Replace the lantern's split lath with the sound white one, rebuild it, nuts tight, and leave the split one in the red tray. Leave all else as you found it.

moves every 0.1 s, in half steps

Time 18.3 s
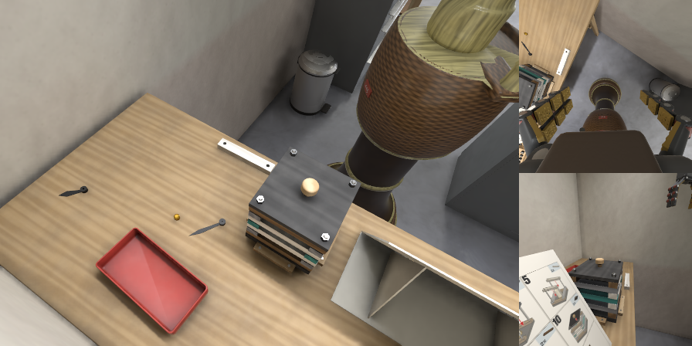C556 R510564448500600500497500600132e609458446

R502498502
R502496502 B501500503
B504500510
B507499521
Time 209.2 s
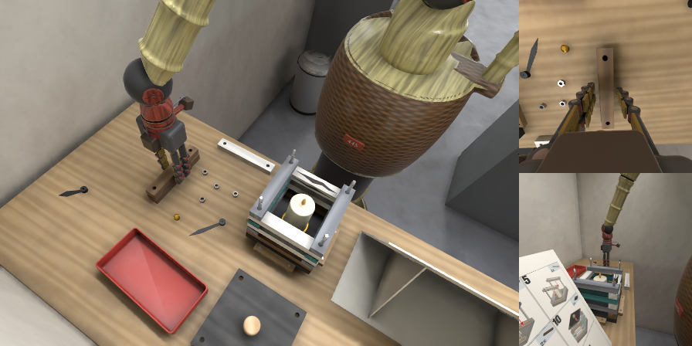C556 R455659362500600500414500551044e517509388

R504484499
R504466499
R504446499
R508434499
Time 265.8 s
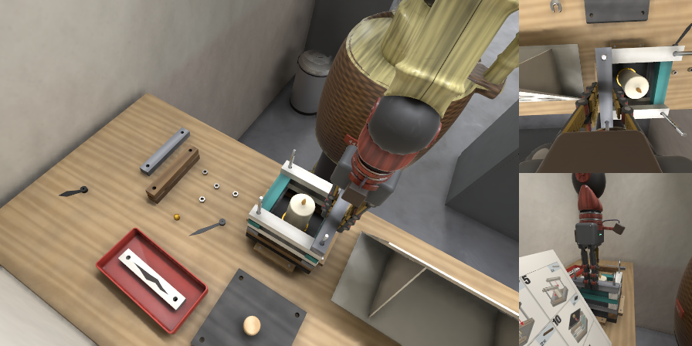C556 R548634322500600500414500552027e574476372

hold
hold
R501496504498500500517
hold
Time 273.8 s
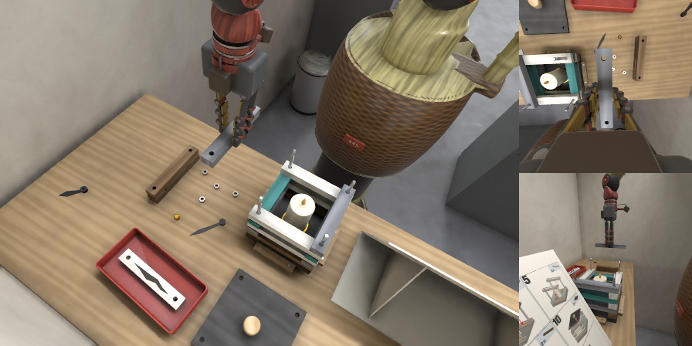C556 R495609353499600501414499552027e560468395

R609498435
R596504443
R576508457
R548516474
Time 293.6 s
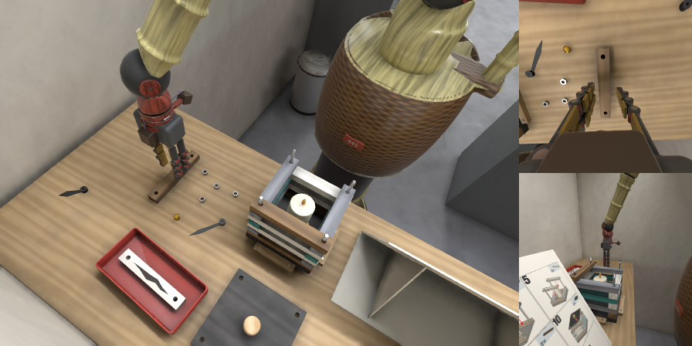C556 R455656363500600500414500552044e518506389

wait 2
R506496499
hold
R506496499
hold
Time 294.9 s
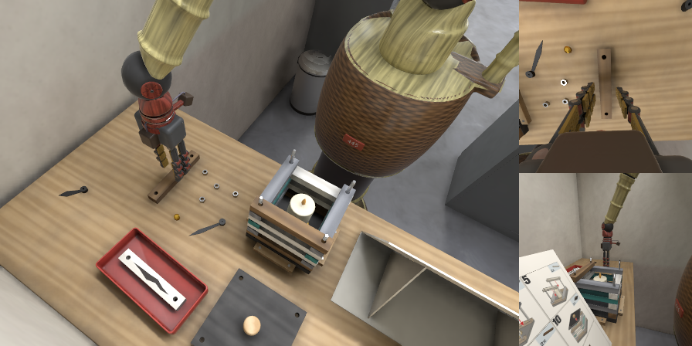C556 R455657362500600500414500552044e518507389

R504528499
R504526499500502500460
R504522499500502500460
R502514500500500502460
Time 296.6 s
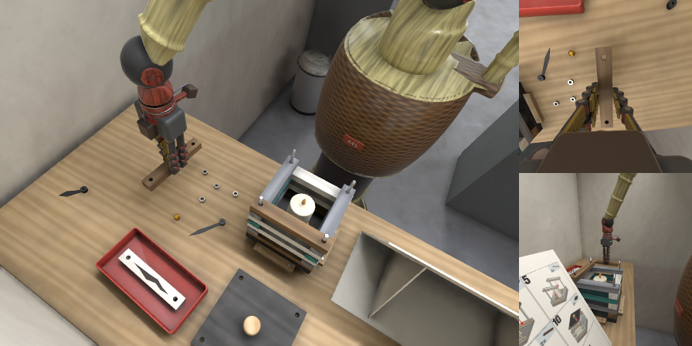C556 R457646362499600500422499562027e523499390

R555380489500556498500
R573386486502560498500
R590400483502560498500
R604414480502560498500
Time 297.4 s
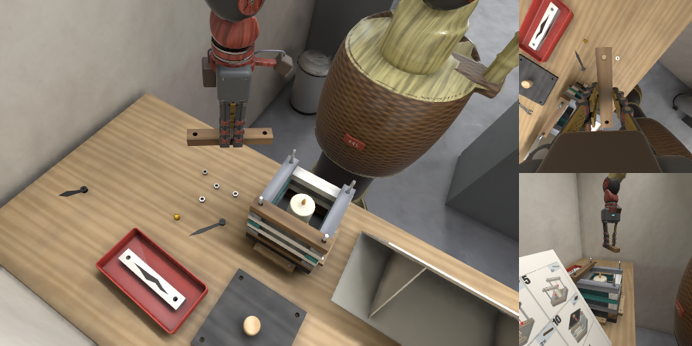C556 R495612354498600500494500600027e559469396

R633480473499560496500
R633488473499558496500
R632496476499556496500
R626500477500550498500
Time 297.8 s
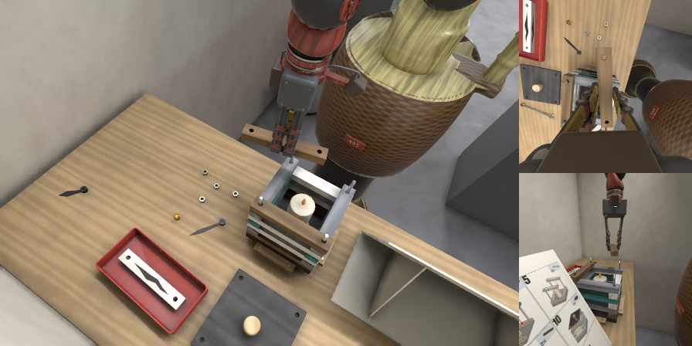C556 R522609349499600500535500594027e575463398

R608502480500536498500
R589508485500522498500
R558518492497512496500
R530524497
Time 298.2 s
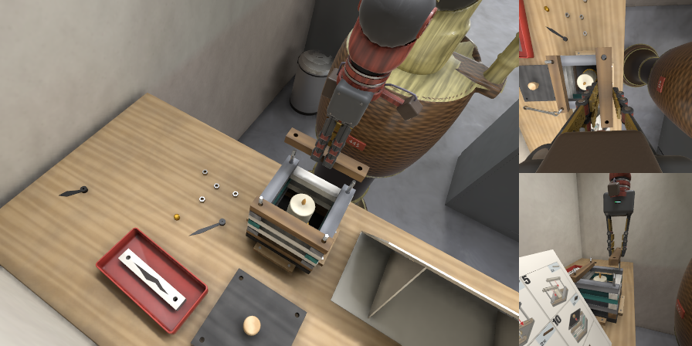C556 R541611346499600500551500586027e582462399

R510524500
R502520502
R501512504500500500500
R501504504
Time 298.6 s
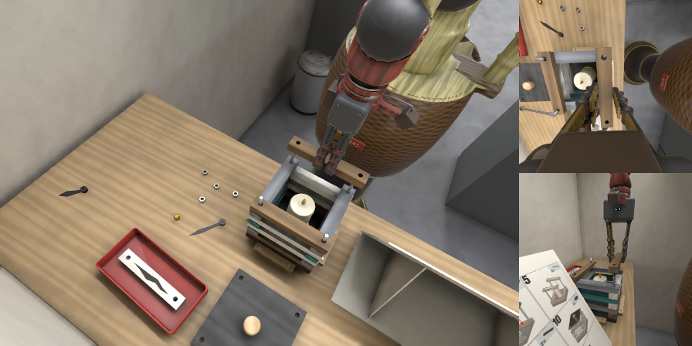C556 R542616345500600500552500585027e580464396

hold
hold
hold
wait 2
R497498505
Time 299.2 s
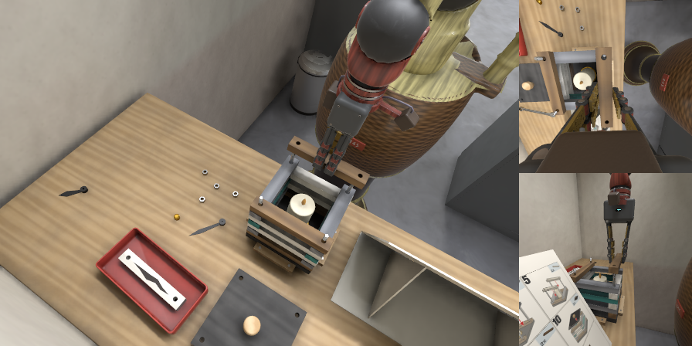C556 R542616345500600500552500586027e580464396

hold
hold
hold
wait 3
R499500504
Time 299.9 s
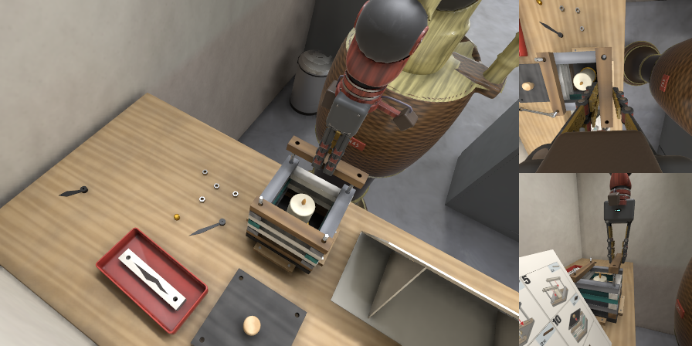C556 R542616345500600500552500586027e580464396

R499502504
R499504504
R499506504
R501506504
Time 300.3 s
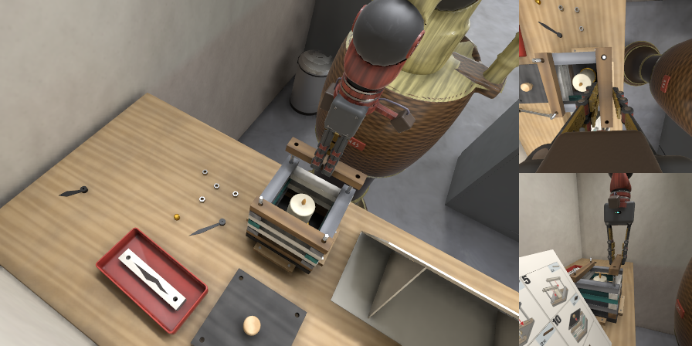C556 R541618346500600500552500585027e579465395

R501506504
hold
R500500502
hold
hold
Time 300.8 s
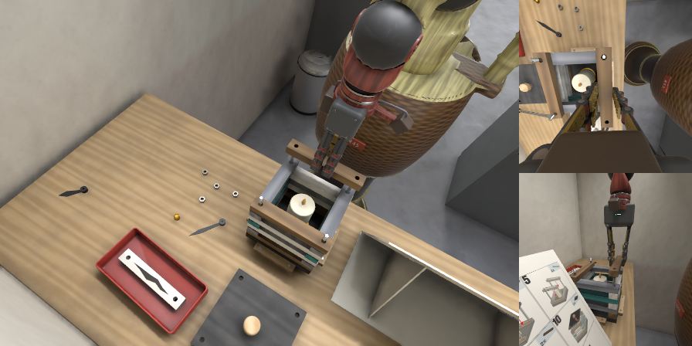C556 R541619346500600500552500586027e579465394

hold
R499512504
R499528504
R501538504
R500536502
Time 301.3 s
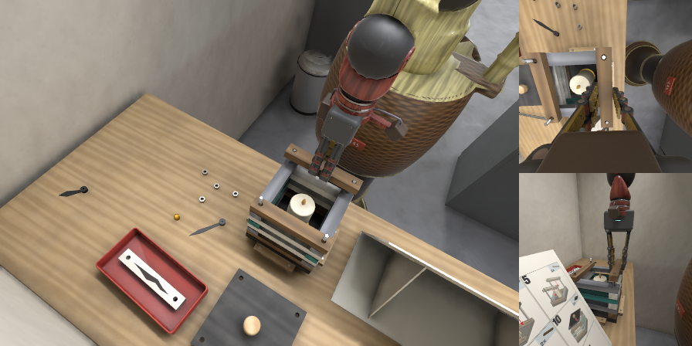C556 R541624346500600500552500585027e576468391

R500526502
R501518504
R501508504
hold
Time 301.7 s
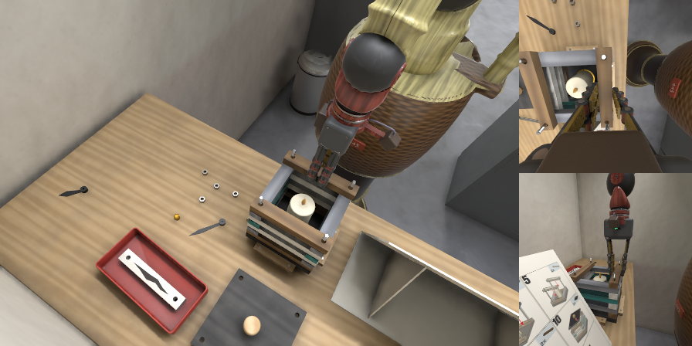C556 R541629346500600500552500585027e574470388

hold
R500496502500500500517
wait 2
R499498504
hold
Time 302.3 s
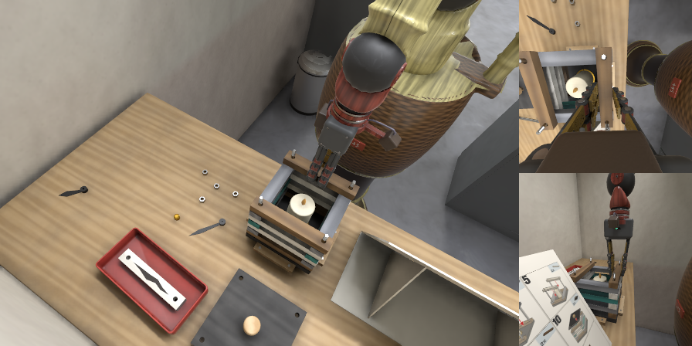C556 R541629346500600500552500585029e574470388

hold
hold
hold
hold
hold
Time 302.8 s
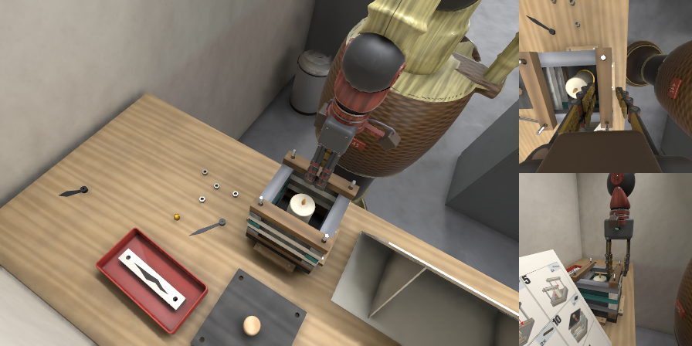C556 R541629346500600500552500585044e574470388

R500480502
R500464502500500500507
R498456500
R495462495500498500500
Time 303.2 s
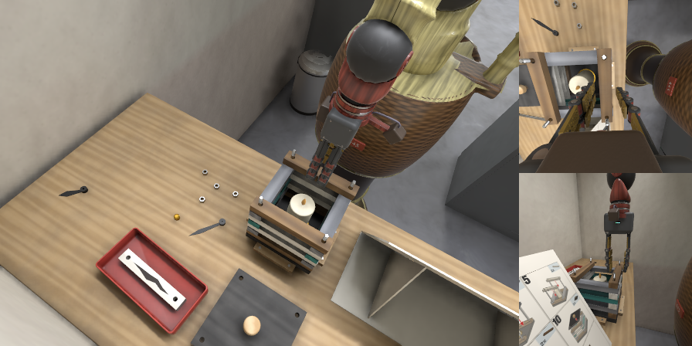C556 R541624346500600500552500585044e577467391

R483470470500492500500
R473482446500484500500
R458492418502466498500
R448492399500446498500
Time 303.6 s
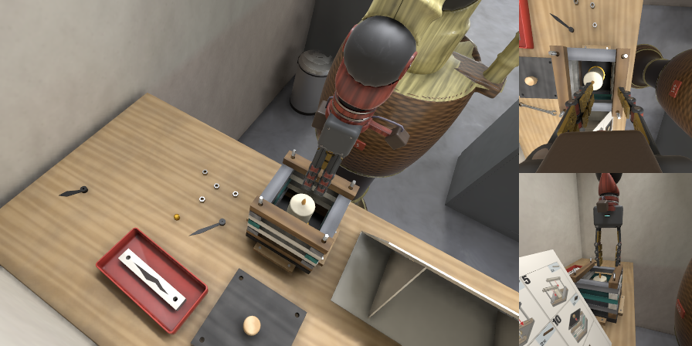C556 R536620335500600500541500591051e574468387

R442494388500432500500
R442494386498426500500
R444498386498426500500
R442500384498426500500
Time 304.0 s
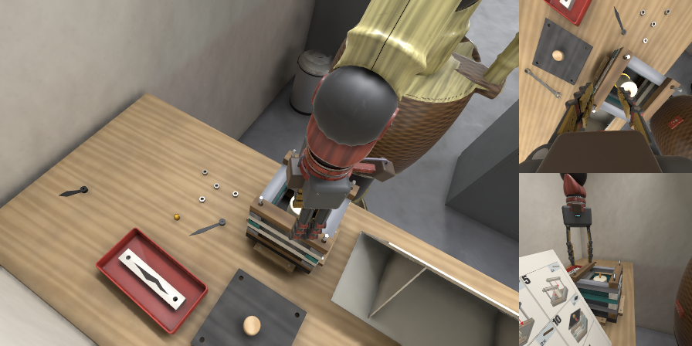C556 R525619310500600501491499600051e566476372

R442512384498424500500
R440524384498424500500
R445544392496424501500
R451562403496426501500
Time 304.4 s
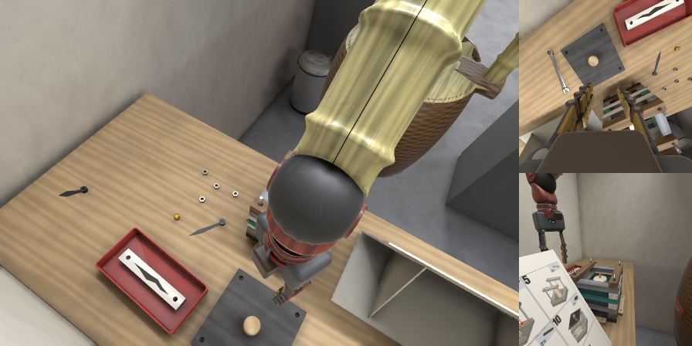C556 R513625286500600501441499580051e558491355

R464584429496436501500
R474594454496448501500
R486584480496468501500
R495564495496486503500
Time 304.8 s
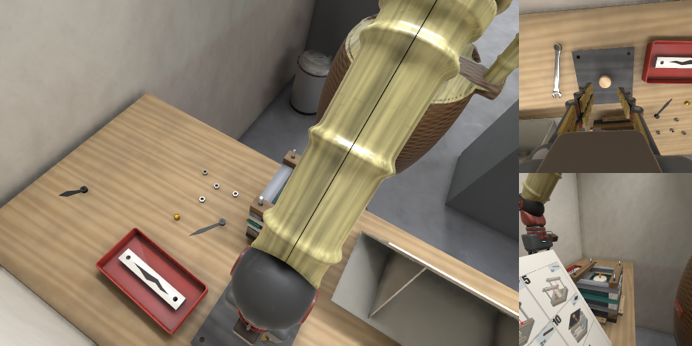C556 R507643274501600501415500553051e551508344

R500544502
R501528504
R499512504
hold
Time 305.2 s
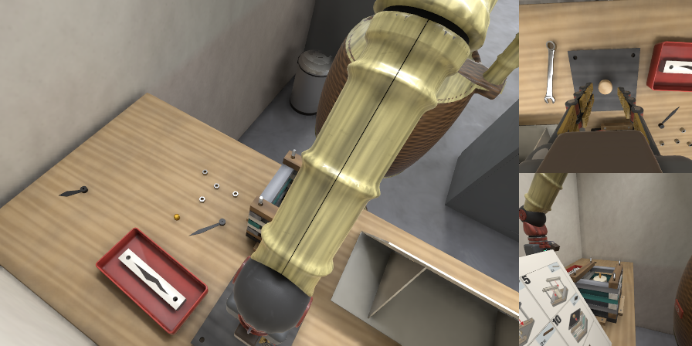C556 R507650274500600500414500552051e550513342

hold
hold
hold
hold
R501496504
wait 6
R500510500
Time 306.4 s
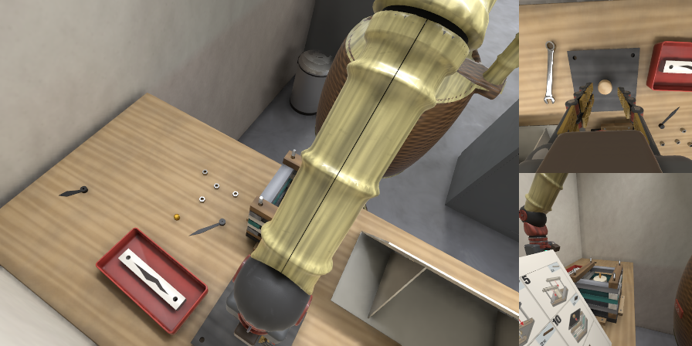C556 R507650274500600500414500552051e550512342

R502522500
R502532502
R500532502500500498460
R501526504500500498460
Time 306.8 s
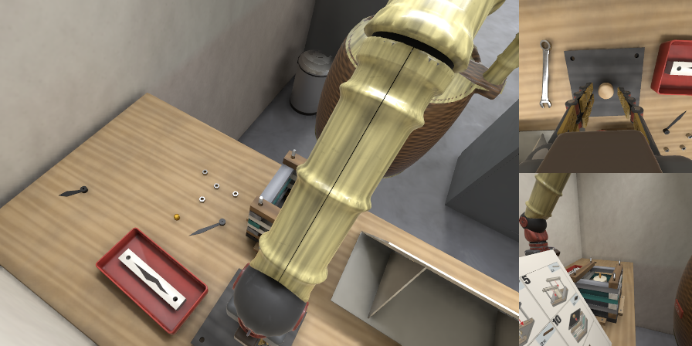C556 R508656273500600500414500552051e549517341

R498518502500500500460
hold
R500500502498500500460
R501496504498500500460
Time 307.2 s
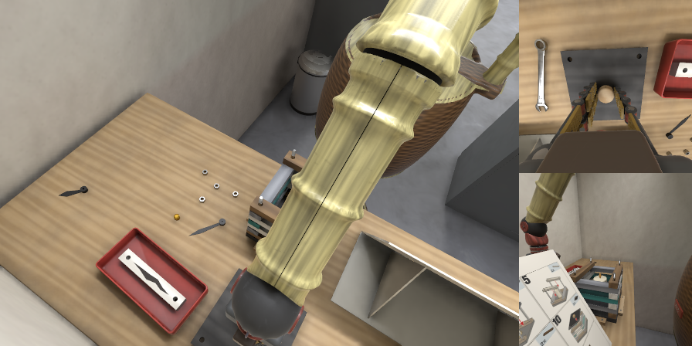C556 R507659273500600500414500552033e549519340

hold
hold
hold
R500480502
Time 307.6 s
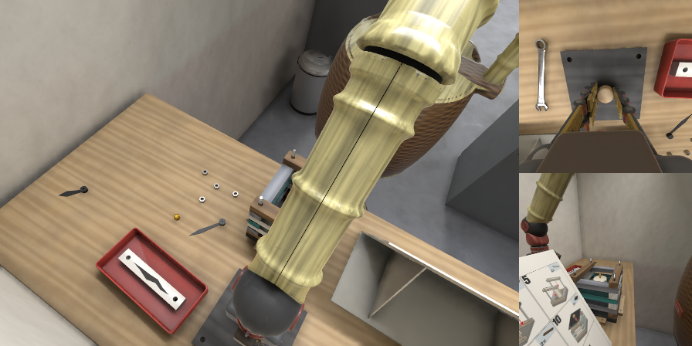C556 R507659273500600500414500552032e549519340

R501458504
R500426502
R501404506
R502382512
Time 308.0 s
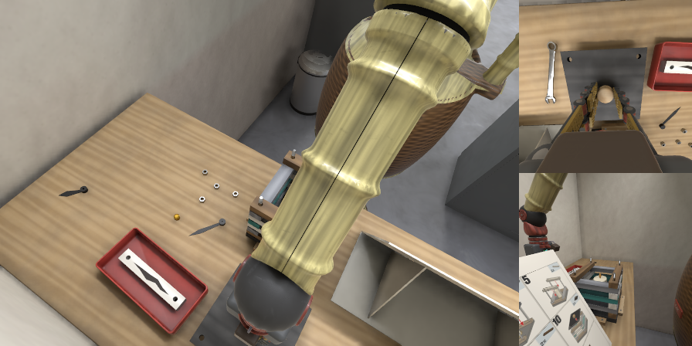C556 R508647274500600499414500552032e551510343

R505370519
R511368529
R515370538
R522382557
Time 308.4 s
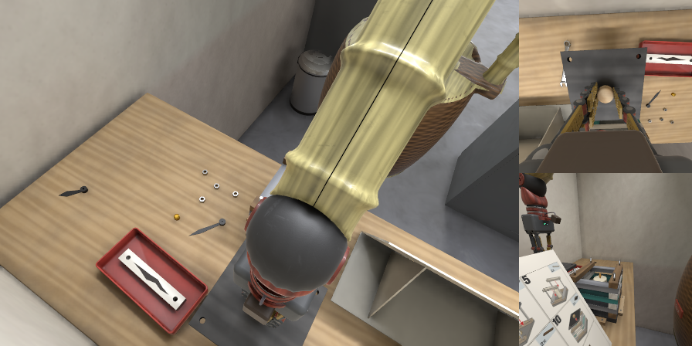C556 R510622279500600499414500552032e557492353

R531396576
R541424599
R548450614
R551478623
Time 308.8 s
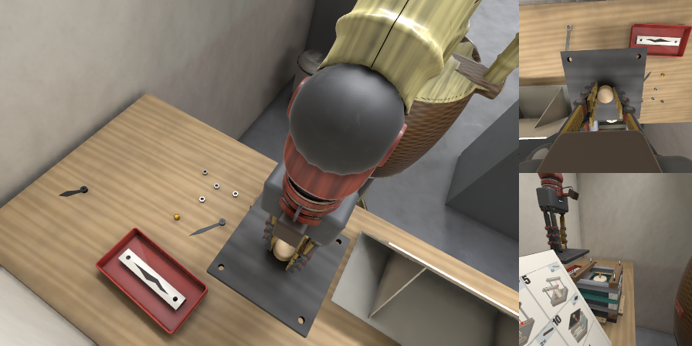C556 R517606297499600499414500552032e565476370

R551492621
R548502614
R541506597
R528510568
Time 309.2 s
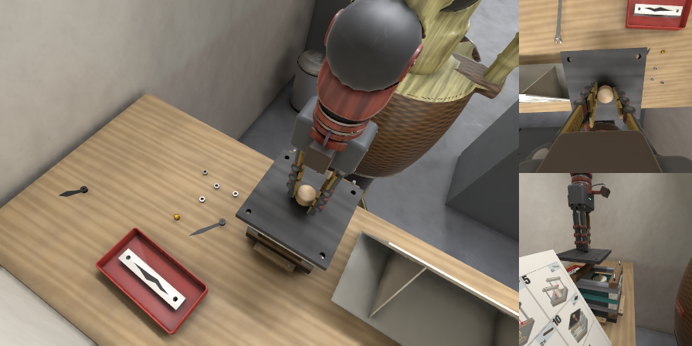C556 R527606320500600499414500552032e573467385

R517516542
R507518519
R501518508
R501510504
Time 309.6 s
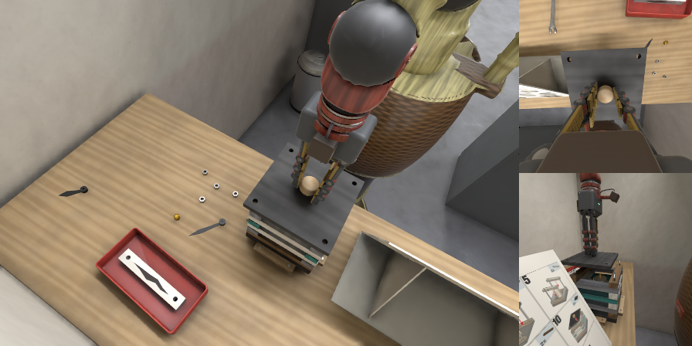C556 R529610325500600500414500552032e573468386

R501502504
hold
R501496504
hold
